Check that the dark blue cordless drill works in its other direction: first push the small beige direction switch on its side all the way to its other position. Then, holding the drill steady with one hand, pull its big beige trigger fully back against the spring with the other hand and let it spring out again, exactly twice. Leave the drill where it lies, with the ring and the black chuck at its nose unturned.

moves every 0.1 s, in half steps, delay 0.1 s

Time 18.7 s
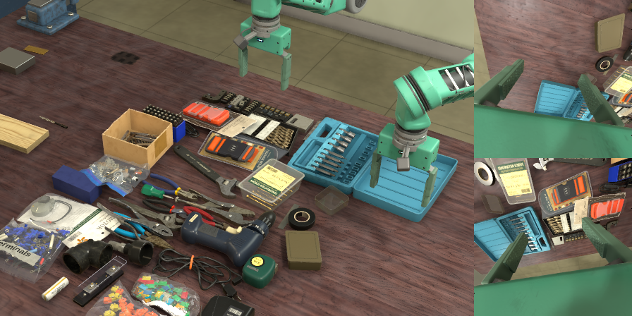C538 R522755659500600500415500553104e576727727 L590765568500600500415500553104e651723637

hold
B500496500
B500485500
B501471500
B501457500
B501447501
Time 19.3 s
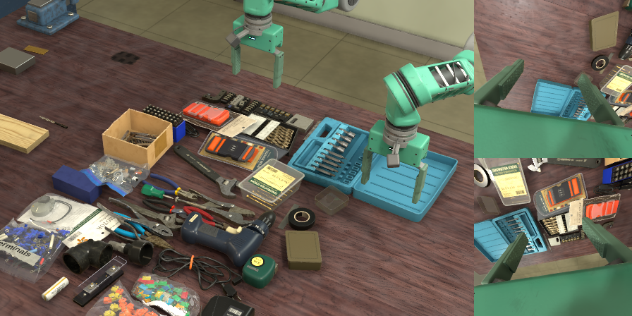C538 R515755663500600500415500553104e571727730 L584765572500600500415500553104e646723640

B501441501
B501438501
B501440500
B501447500
B501456500
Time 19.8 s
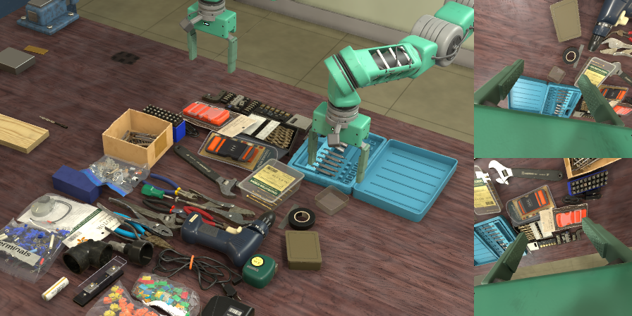C538 R487754680500600500415500553104e545727746 L556766589500600500415500553104e620723656

B500467501
B500481500
hold
hold
hold
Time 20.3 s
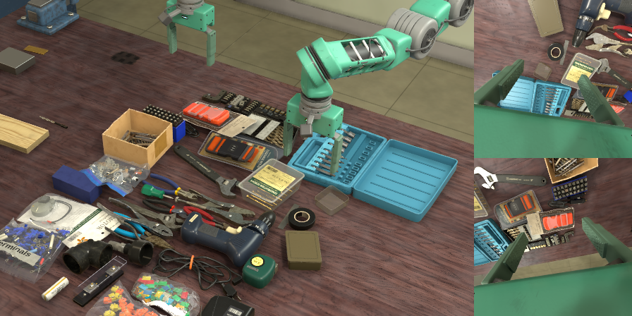C538 R477754686500600500415500553104e532727754 L546766595500600500415500553104e607723664

hold
hold
hold
hold
R502496487498494500460 L496494499498506500460
R503490471496486501500 L489488496498514502460
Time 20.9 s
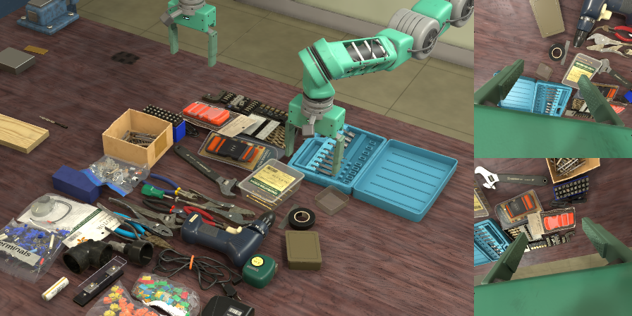C538 R478755685500600500415500553104e532727754 L547765595500600500415500553104e608723664

R505482446494476503500 L478478490497524505460
R508476430492468503500 L471472485495530507500
R510474419492462503500 L467468485495534507460
R510474419490460504500 L467468487495536507460
R510472419490462504500 L467468485493538507460
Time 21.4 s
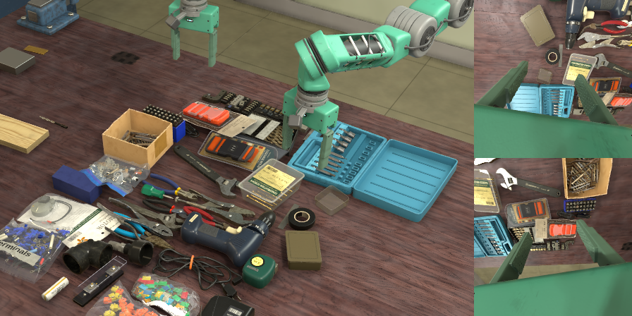C538 R479750671499600495405500532079e528726746 L541760592496600497429499570085e605720662

R510472417490462504500 L467466485493538507460
R510472417490460504500 L467468485493538507460
R510472417490460504500 L465466488495536507460
R510474419490462504500 L467470487495536507460
R512474419490462502500 L465468488495536507460
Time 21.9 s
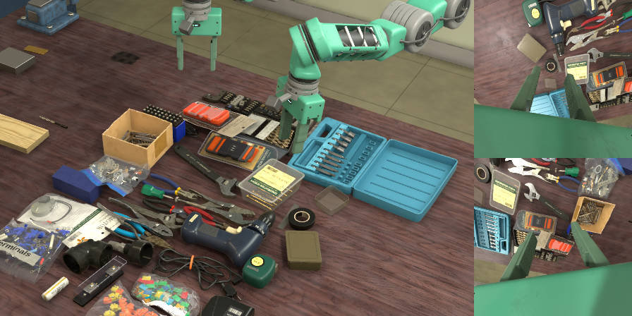C538 R482743650499599487400499497064e523723732 L532751589488599495456500590040e601715659

R512474417490462502500 L467468485493538507500
R512474417490460504500e487472449 L465468486493538507500
R512474417489460504500e488470451 L465468488495536507500e492484491
R512476419489462504500e494486475 L465468488495536507500e485468484
R512478417490462504500 L465470488495538507500
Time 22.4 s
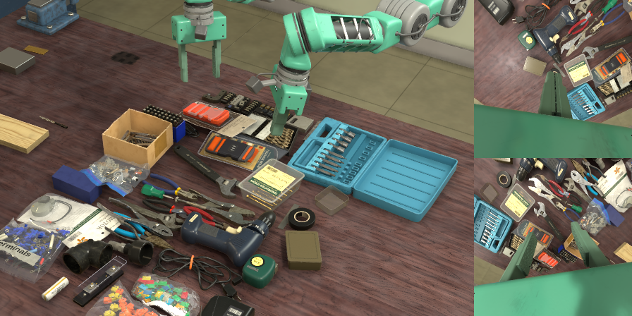C538 R485736628502598479408494462064e519716719 L523743585480598495488503599000e597709655

R512476417492462503500 L465466486493538507500
R512476415490460504500 L465472486493536507500
R512480419490462504500 L463472488495536507500
R512482419490462504500 L463472488495536507500
R512480417490462502500 L463470486493536507500
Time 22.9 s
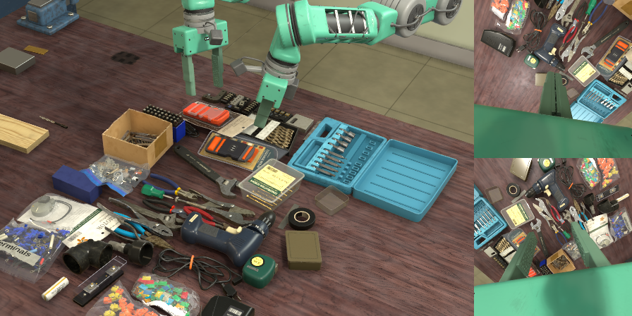C538 R488730607508596474426488433064e516706704 L514736582473596498522508597000e593700650

R512482419488462502500 L463474486493536507500
R511484423490464504500 L463476488495536507500
R508488438492472503500 L472480491497528507500
R505490459494482501500 L483486493497518505500e490486488
R503498481496490501500 Le495502493
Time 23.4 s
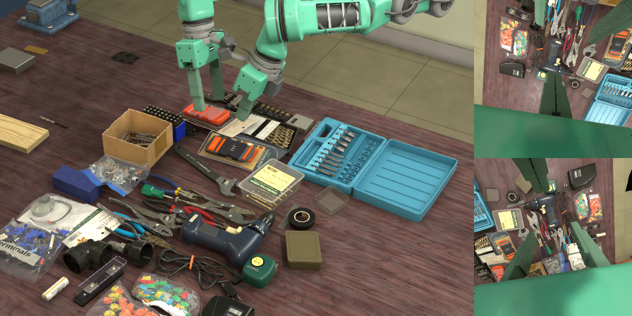C538 R491725587515594470451481415064e513691692 L505729579468595503550515586000e588690645

hold
L500498500500500500500
hold
hold
hold
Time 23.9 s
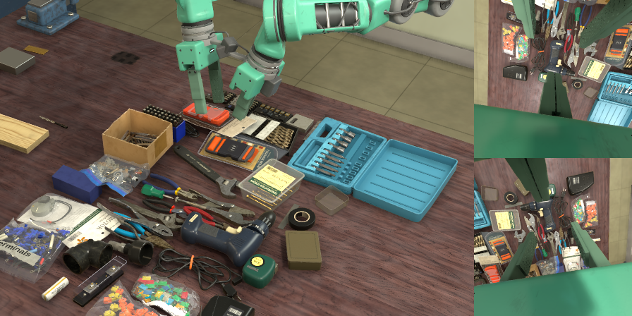C538 R492725584516594469455479413064e513689690 L504728578467594503553516583000e588689644

R500504500 L500506500
R500512500e500506502 L500512500e500514500
R500524500e500518502 L500522502e500526500
R500532500e500530500 L500532502e500534500
R500540502e500538500 L500540500e500538500
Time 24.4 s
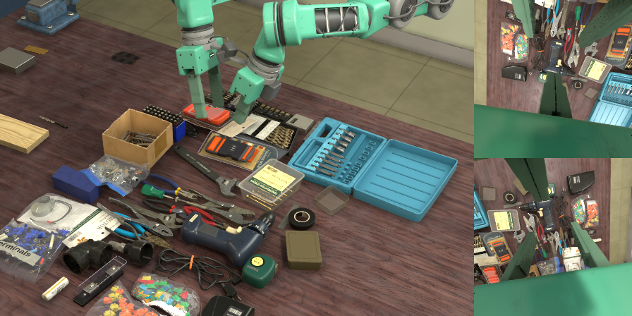C538 R492729584516594469455479413064e513690690 L504732578467594503553516584000e588692644

R500546500e500542502 L500546500e500542500
R500548500e500544500 L500546500e500542500
R500544500e500542500 L500544500e500542500
R500538500e500540500 L500538500e500540500
R500538500e500540500 L500538500e500540500
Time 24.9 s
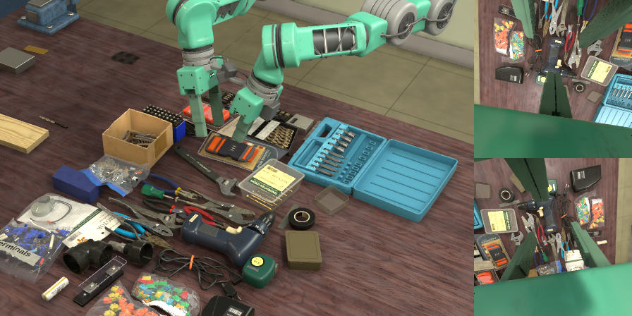C538 R492740584516594469455479413064e513701690 L504743578467594503553516584000e588703644

R500538500e500540500 L500538500e500538500
R500542500e500540500 L500542500e500540500
R500540500e500538500 L500540500e500540500
R500534500e500536500 L500536500e500536500
R500534500e500536500 L500534500e500536500
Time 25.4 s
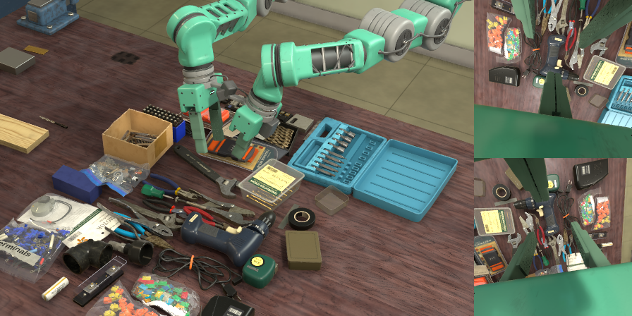C538 R492750584516594469455479413064e513712690 L504753578467594503553516584000e588713644

R500538500e500538500 L500536500e500538500
R500536500e500536500 L500538500e500536500
R500534500e500534500 L500534500e500534500
R500534500e500534500 L500534500e500534500
R500534500e500534500 L500534500e500534500
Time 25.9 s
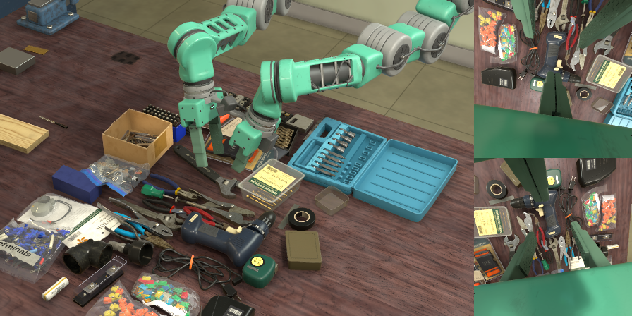C538 R492760584516594469455479413064e513721690 L504762578467594503553516584000e588723644

R500532500e500534500 L500534500e500534500
R500534500e500536500 L500534500e500536500
R500534500e500534500 L500534500e500536498
R500534500e500534500 L500536500e500534500
R500534500e500534500 L500534500e500532500
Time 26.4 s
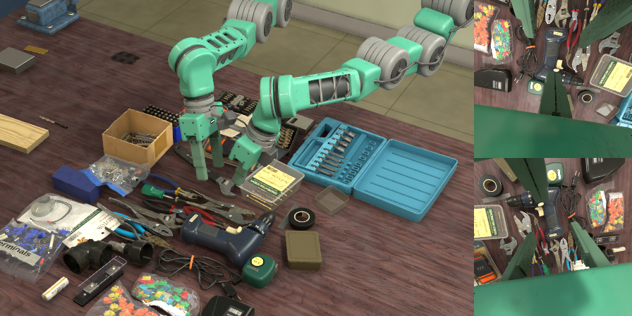C538 R492768584516594469455479413064e513730690 L504772578467594503553516584000e588732644

R500532500e500532500 L500530500e500530500
R500532500e500532500 L500530500e500532500
R500532500e500532500 L500534500e500534498
R500534500e500532500 L500534500e500534500
R500530500e500530500 L500530500e500532500
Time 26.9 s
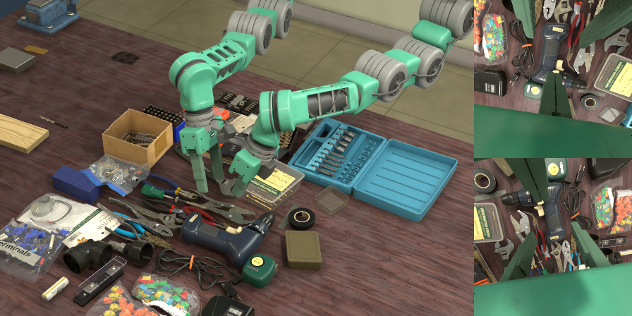C538 R492777584516594469455479413064e513739690 L504780578467594503553515584000e588740644

R500532500e500532500 L500530500e500530500
R500530500e500532500 L500532500e500530500
R500530500e500530500 L500530500e500530500
R500528500e500528500 L500528500e500530498
R500530500e498530500 L500530500e500530500
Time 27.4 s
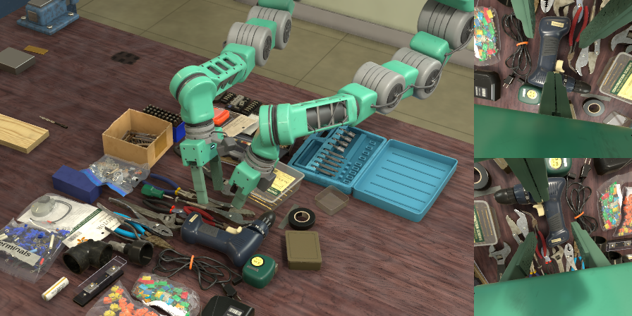C538 R492785584516594469455479413064e513747690 L504788578467594503553516584000e588748644

R500528500e498530500 L500530500e500528500
R500528500e500528500 L500528500e500528500
R500524500e498526498 L500524500e500526498
R500518500e498522498 L500516500e498522498
Re498512498 L500506500e498512498
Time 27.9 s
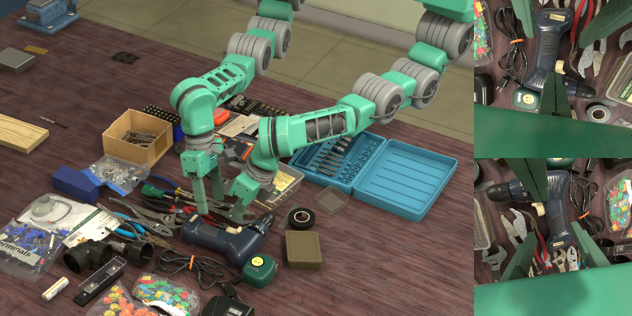C538 R492792584516594469455479413064e513754690 L504795578467594503553515584000e588756644

Le500502500
hold
Re500500500 Le500500500
hold
R500502500 L500502500
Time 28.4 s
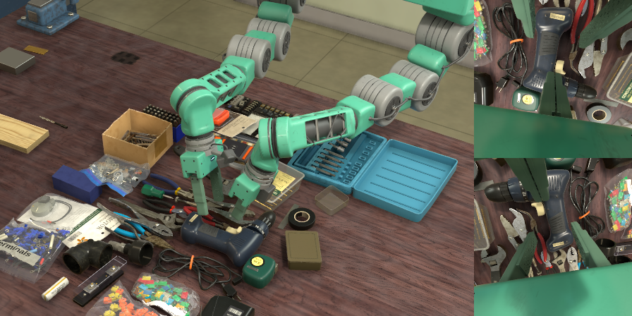C538 R492792584516594469455479413064e513755690 L504795578467594503553516584000e588757644

R497508492 L500508500
R493520483 L498518500
R490542475500498500500 L498530500500498500500
R487560472 L498538500
R491564481500498500500e494512487 L500534500500498500500e502512502
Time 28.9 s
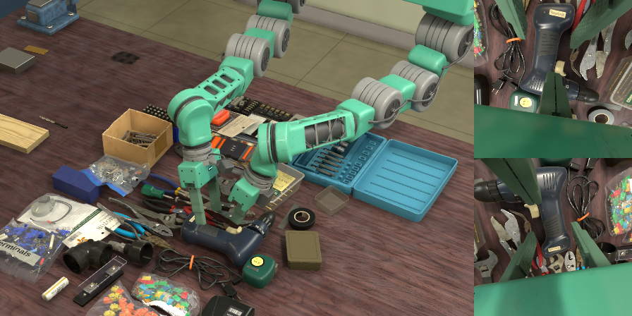C538 R490798581516594470456479413064e512754688 L504800578467594503552516584000e588759644

R497556492e497516494 L500522502e503514504
R500544498 L502514500
R500528500500500500476 L500514500
R500516500 L500516500
L500514500
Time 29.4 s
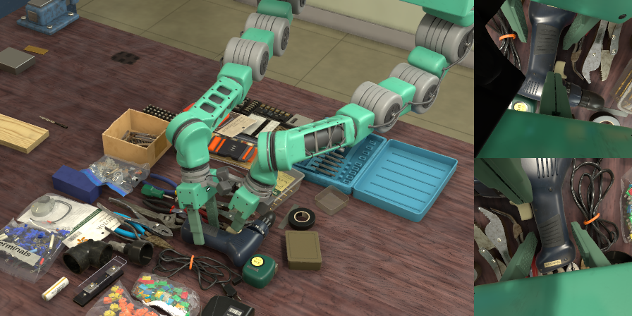C538 R490810579516594470457480412064e511755687 L504804579467594503552516584000e588762645

hold
hold
L502514502
hold
hold
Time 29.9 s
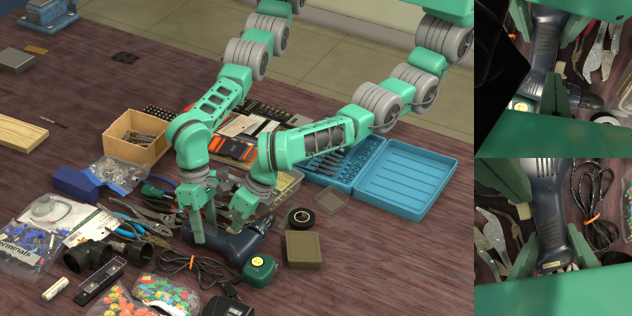C538 R489810579516594470457479412051e511756687 L504804578467594502552516584000e588763645

Re500516502
hold
hold
hold
hold
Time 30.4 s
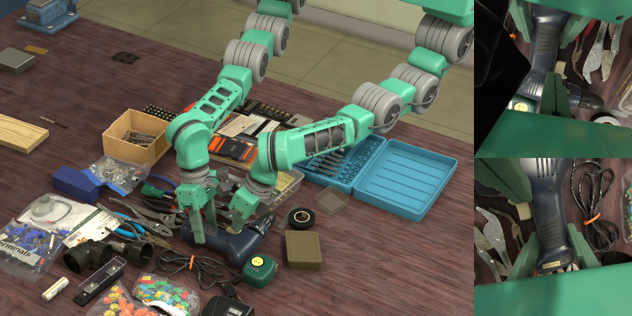C538 R489810579516594470457479412050e511757687 L504804578466594502551516584000e588763645

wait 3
R502500502 L502510502
L500506502502500500540
L500498502500500500540
L498488500500500500540
L489480498500500500540
L479478494500500500540
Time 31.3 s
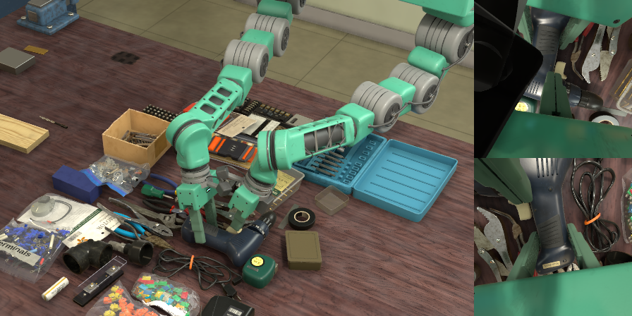C538 R490810579516594470457479412050e511757687 L503803579467594503552516584000e588762645

L472488493500500500540
L475496494500500500540
L483500497500500500540
L489500498500500500540
L496502499500500500540
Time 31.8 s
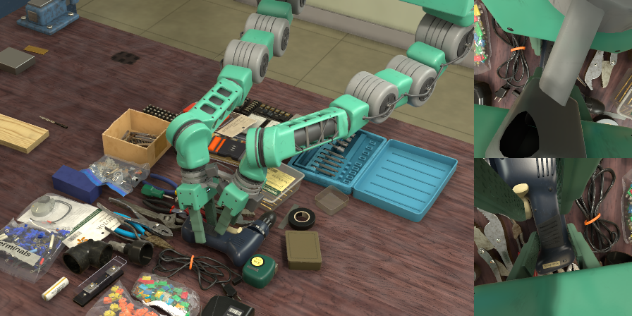C538 R490810579516594470457480412050e511757687 L498801577467594503552515584042e584754643

L498500498500500500540
L500500500500500500533
L500500500
hold
hold
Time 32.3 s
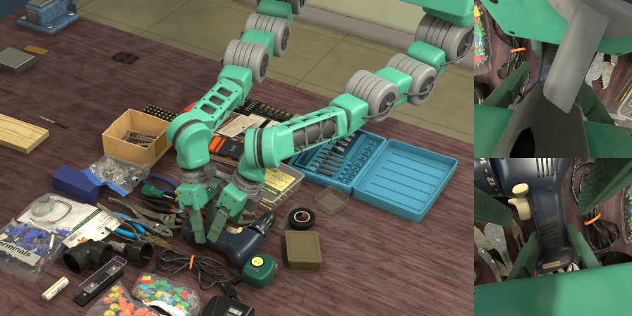C538 R490810579516594470457480412050e511757687 L497801577467594503552515584087e584753642

L498510502
L498522502
L498534502
L498534500
L497528496
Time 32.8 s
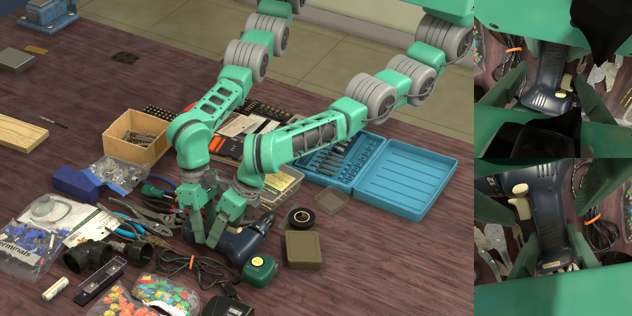C538 R490810579516594470457480412050e511757687 L497806577467594503552515584088e584755643

L497520494
L497510494
hold
L500500500
L500500500498500500462
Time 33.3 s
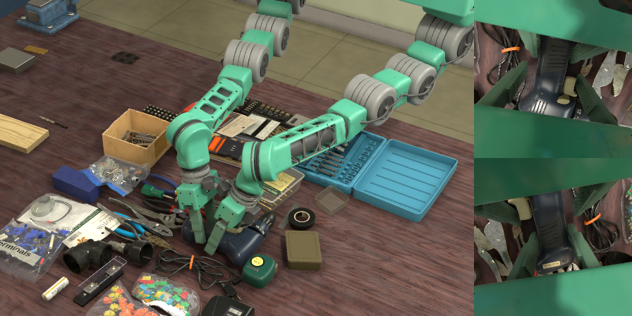C538 R490810579516594470457480412050e511757687 L496809577467594503552515584088e583756642

L500500500
L500502500500500500500
hold
hold
hold
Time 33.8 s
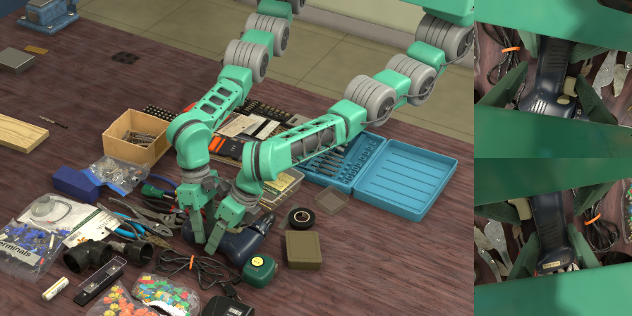C538 R490810579516594470457480412050e511757687 L496809577467594503552516584085e583756642

hold
R500500500500500500500
hold
L499492496
hold
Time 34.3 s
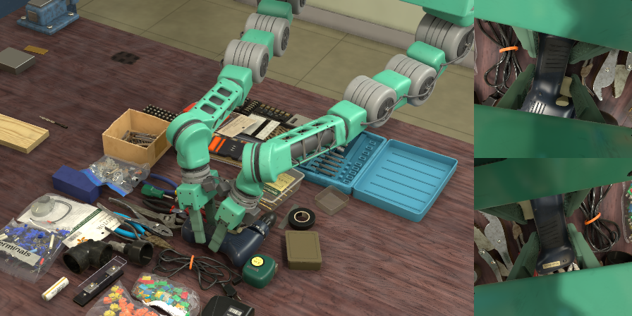C538 R490810579516594470456480413050e511757687 L497810577467594503551516584062e583757642

hold
R498500498
hold
hold
hold
